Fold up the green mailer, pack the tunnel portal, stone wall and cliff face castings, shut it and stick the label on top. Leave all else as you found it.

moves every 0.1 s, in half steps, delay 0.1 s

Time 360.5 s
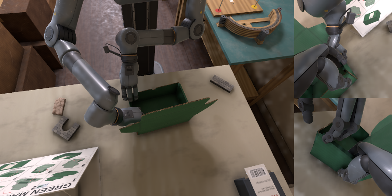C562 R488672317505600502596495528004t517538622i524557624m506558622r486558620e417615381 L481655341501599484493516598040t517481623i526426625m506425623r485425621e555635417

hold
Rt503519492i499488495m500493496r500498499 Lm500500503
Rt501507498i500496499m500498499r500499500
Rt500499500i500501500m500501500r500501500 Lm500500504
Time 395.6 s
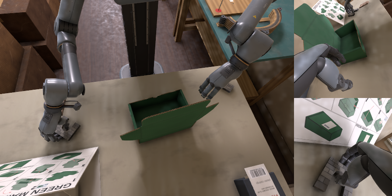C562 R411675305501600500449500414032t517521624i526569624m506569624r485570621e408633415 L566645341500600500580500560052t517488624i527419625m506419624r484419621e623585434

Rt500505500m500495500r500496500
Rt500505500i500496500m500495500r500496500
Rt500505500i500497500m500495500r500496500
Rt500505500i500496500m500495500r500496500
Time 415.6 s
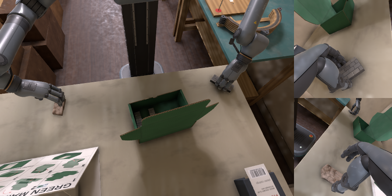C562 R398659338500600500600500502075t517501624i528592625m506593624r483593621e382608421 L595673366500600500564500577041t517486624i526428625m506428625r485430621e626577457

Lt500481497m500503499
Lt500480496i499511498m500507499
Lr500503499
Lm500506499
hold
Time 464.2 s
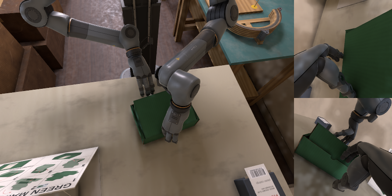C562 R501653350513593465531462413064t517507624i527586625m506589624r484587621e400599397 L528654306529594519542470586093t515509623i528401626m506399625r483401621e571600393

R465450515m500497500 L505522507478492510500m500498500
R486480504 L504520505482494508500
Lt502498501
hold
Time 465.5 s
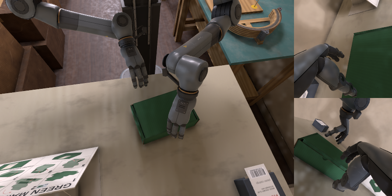C562 R495644353512593465531462413063t517507624i527586625m506587624r484587621e392592399 L530647308521597507539485591091t519506624i529399625m506398625r482398621e579605401

hold
hold
L529476527500512504500t499500500
L559454550498524510500
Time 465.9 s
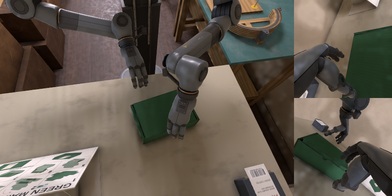C562 R495644353512593465531463413063t517507624i527586625m506587624r484587621e392592399 L530647307522597507539485591093t517508623i529399625m506398625r482398621e579605401

L576456565498528510500
L580466568499530512500
L579478570500532511500
L578490568500532511500
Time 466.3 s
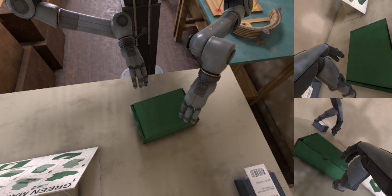C562 R495644353512593465531462413063t517507624i527586625m506587624r484587621e392592399 L545638320515599501557490581093t517508623i529399625m506398625r482398621e595604415

L578502568501532513500
L581514569503532512500
L580528568503532512500
L574536564503530512500
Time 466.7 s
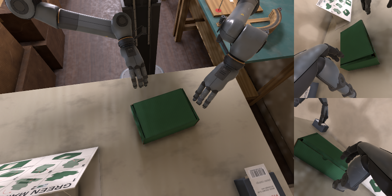C562 R495644353513593465531462413063t517507624i527586625m506587624r484587621e392592399 L564639336506600499578496563093t517508623i529399625m506398625r482398621e611596436

L558536549504522509500
L539530533502516505500
L520516515
L506506504
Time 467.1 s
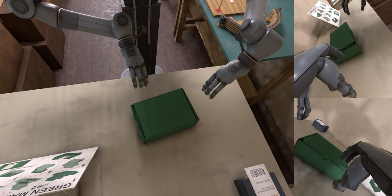C562 R495644353512593465531462413063t517507624i527586625m506587624r484587621e392592399 L574646346500600500586500550093t517508623i529399625m506398625r482398621e614593443

L500500500
hold
hold
hold
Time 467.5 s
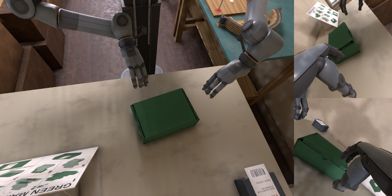C562 R495644353512593465531463413063t517507624i527586625m506587624r484587621e392592399 L575646346500600500587500550093t517508623i529399625m506398625r482398621e614593443

R500504500 L500504500
R500516500e500516500 L500516500e502512499
R500532500e500534500 L500532500e504530498
R500546500e500544500 L500546500e502542499
R500552500e503546501 L500552500e497546499
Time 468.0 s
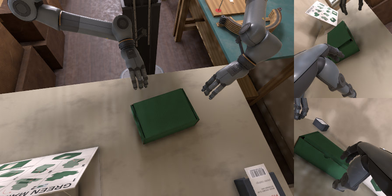C562 R495648353512593465531463413063t517507624i527586625m506587624r484587621e392595399 L575650346500600500587500550093t517508623i529399625m506398625r482398621e614596443

R500550500e503544501 L500550500e497546499
R500542500e500542500 L501544502e500542500
R500540500e500542500 L500540500e500542500
R500536500e499540498 L500536500e500540500
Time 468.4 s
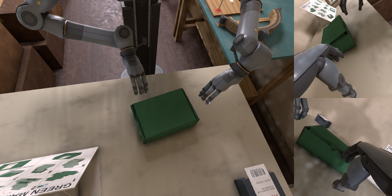C562 R495659353513593465531463413063t517507624i527586625m506587624r484587621e393605399 L575661346500600500587500550093t517508623i529399625m506398625r482398621e614606443

R500524500e497532497 L500524500e502532499
hold
hold
hold
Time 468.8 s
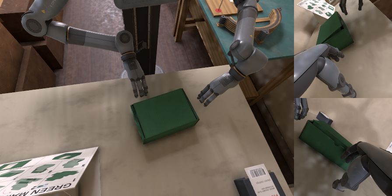C562 R495664353512593465531463413063t517507624i527586625m506586624r484587621e392612399 L575666346500600500587500550093t517508623i529399625m506398625r482398621e615613443

hold
hold
Rt500495500i500505500m500505500r500505500 L509492476497486508500t500494500i500505500m500504500r500505500
Rt500493500i501508500m500507500r499507500 L519484453491474515500t500489500i499511500m500510500r501511500
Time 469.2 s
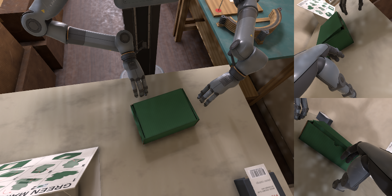C562 R495664353512593465531462413063t517507624i527586625m506586624r484587621e392612399 L575666346500600500587500550093t517508623i529399625m506398625r482398621e614613443

L521480443488468516500t500488500i499512500m500512500r501513500
Ri500503500 L521480443487468515500t500489500i499511500m500512500r501513500
L520480445486468513500t500487500i499512500m500512500r501512500
R498500501 L520480445486468513500t500487500i499512500m500512500r501512500
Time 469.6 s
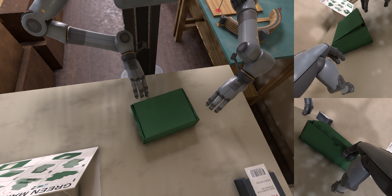C562 R495664353512593465531463413076t516500624i528593625m506593625r483593621e392612399 L579662334489599491573514567067t517495624i527412625m506411625r484412621e612616442

L518482446486468513500t500497500i500501500m500501500r500504500
L520482445483468512500t501490499i500504499m500502499r500504500
L520482445482468510500t500498500i500503500m500504500
L520482445482468508500t500498500m500505500
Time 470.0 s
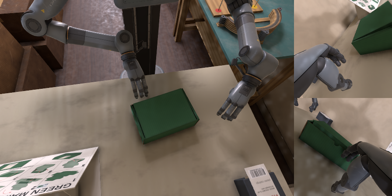C562 R495664353512593465531463413077t516500624i528593625m506593624r483593621e392611399 L584657320483595475550530581045t517482623i526422624m506419624r485423621e607621440

L517480444481466506500t500499500i500501500m500500501
L517480444481466506500t500489498i500506499m500502499
L517480444480468504500t500501500i500501500m500502500
L517482444480468504500m500502500
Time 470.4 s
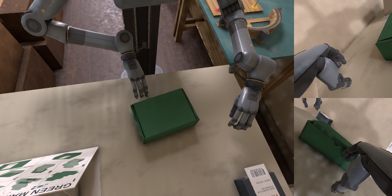C562 R495664353512593465531463413077t516500624i528593625m506593624r483593621e392611399 L587653309485591460530542586039t517479623i526425624m506422625r485424621e601626437

L517482444479468503500i500497500
L517482444478466501500
L515482443480466500500i500499500
L515482443480466500500
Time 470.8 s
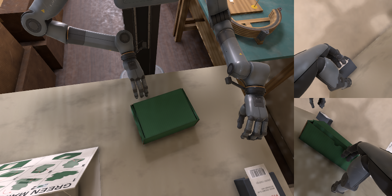C562 R495664353512593465531463413077t516500624i528593625m506593624r483593621e392612399 L592648294496582443505558582042t517482623i526424624m506424625r485424621e582636428

L516482443480466498500e403514442
L515484445481468495500
L510488458485476496500
L505494476492484497500
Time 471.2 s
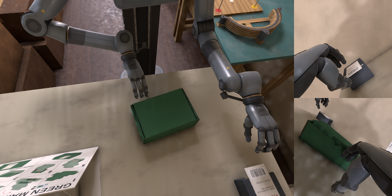C562 R495664353512593465531463413077t516500624i528593625m506593624r483593621e392612399 L595644283509574433489568573042t517482623i526424625m506424625r485424621e566637418

L502496490497492497500
hold
L500500500
hold
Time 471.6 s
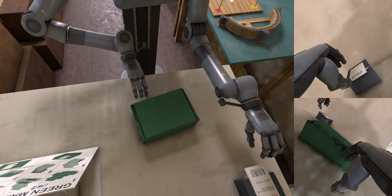C562 R495664353512593465531462413077t516500624i528593625m506593624r483593621e392612399 L596643280515571431485571569042t517482623i526424625m506424625r485424621e558636414

L499504498
L496526491e509498496
L496550482500502500500
L501554471
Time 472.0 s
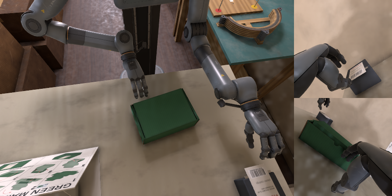C562 R495664353513593465531462413077t516500624i528593625m506593624r483593621e392612399 L596646279515571431485571569042t517482623i526424625m506424625r485424621e559636413

L506542464
L505524461
L507512460
L507506466
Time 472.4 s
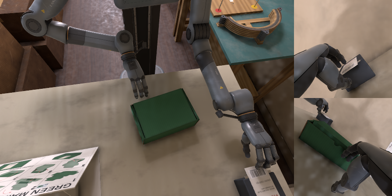C562 R495664353512593465531463413077t516500624i528593625m506593624r483593621e392612399 L596655271514571431485571569042t517482623i526424625m506424625r485424621e559632405

L507504475
L503500488
L500498496
hold
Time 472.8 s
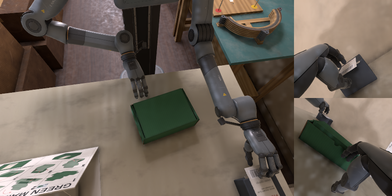C562 R495664353512593465531463413077t516500624i528593625m506593624r483593621e392612399 L598656266514571431485571569042t517482623i526424625m506424625r485424621e560627399

hold
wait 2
Lt500495500i500504500m500505500r500505500
hold
Lt500495500i500505500m500505500r500505500
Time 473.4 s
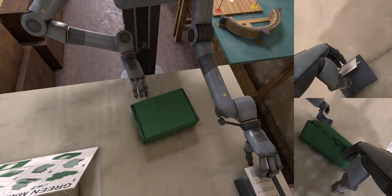C562 R495664353512593465531463413077t516500624i528593625m506593624r483593621e392612399 L598655266514571431485571569037t517480624i526426625m506427625r485427621e560627399

Lt500496500i500504500m500505500r500505500
Lt500496500i500504500m500505500r500505500
Lt500496500i500504500m500505500r500505500
Lt500496500i500504500m500505500r500505500
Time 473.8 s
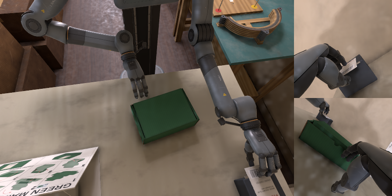C562 R495664353512593465531463413077t516500624i528593625m506593624r483593621e392612399 L598655266514571431485571569028t517476624i526431625m506432625r486432621e560627399

Lt500496500i500504500m500505500r500505500
Lt500496500i500504500m500505500r500505500
Lt500496500i500504500m500505500r500505500
Lt500496500i500505500m500505500r500505500
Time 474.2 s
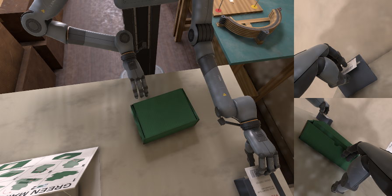C562 R495664353512593465531463413077t516500624i528593625m506593624r483593621e392612399 L598655266514571431485571569018t517471624i525436625m506438625r486438621e560627399

Lt500495500i500505500m500505500r500505500
Lt500495500i500505500m500506500r500505500
Lt500495500i500505500m500506500r500505500
Lt500494500i500505500m500501499r500504500
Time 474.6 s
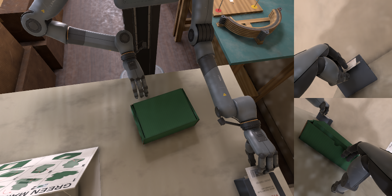C562 R495664353512593465531462413077t516500624i528593625m506593624r483593621e392612399 L597655266514571431485571569008t517467624i525441625m506444625r487444621e560627399

L502504499500502500500t500498500i500505500
Lt500496498i500501499m500505498r500504500
L501502497500500500500t500492497i500502498m500506498
Lt500491497i500502498r500501499
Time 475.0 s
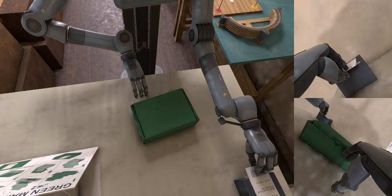C562 R495664353512593465531462413077t516500624i528593625m506593624r483593621e392612399 L597655266514570430486571569005t517466624i524446625m506444625r487448621e561627399

Lr500502499
Li500502500m500505498
Lt501492498m500506498r500502499
Lt501491498i500503499
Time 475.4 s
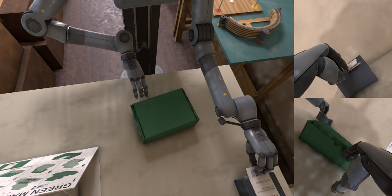C562 R495664353512593465531462413077t516500624i528593625m506593624r483593621e392612399 L597655266514570430486571569002t517464623i524446624m506445625r487449621e560627399

L501496497498500501500t501490497i500504498r500502499
L504478494493500499500m500506497
L504462489488500497500
L503452488486500497500
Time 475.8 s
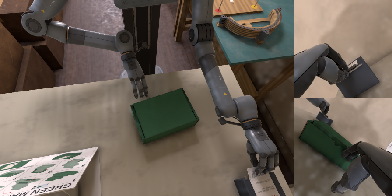C562 R495664353512593465531463413077t516500624i528593625m506593624r483593621e392612399 L598653265515568428487573567000t517461623i524447623m506447625r487449621e560627399

L501450493484500498500
L500450500481498497500
L499452507481498495500
L497454512478500494500
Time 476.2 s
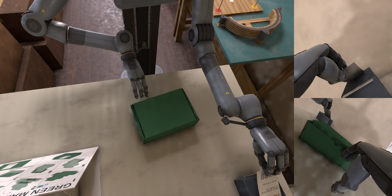C562 R495664353512593465531463413077t516500624i528593625m506593624r483593621e392612399 L598642263516559421488581557000t517460622i524447623m506448624r487451620e559627398

L496460521478500494500e503518527
L496468530481500495500
L494478527486500497500
L497488512
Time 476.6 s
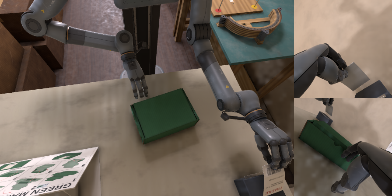C562 R495664353512593465531463413077t516500624i528593625m506593624r483593621e392611399 L597632268518545413491589544000t517460622i524447623m506448624r487451620e559631404

hold
hold
hold
R490478502496486500500 L498488510506512504500
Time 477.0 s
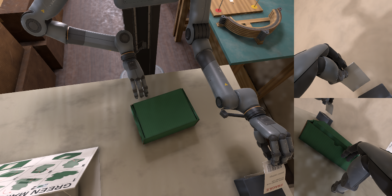C562 R495664353512593465531463413077t516500624i528593625m506593624r483593621e392612399 L597631269518542411491591542000t517460622i524447623m506448624r487451620e558632405

R480458500493470499500 L492478521515524509500
R480454498493464499500 L484476529521530513500
R483456496494462501500 L480474529523530514500
R487458490496462500500 L477474527525528513500
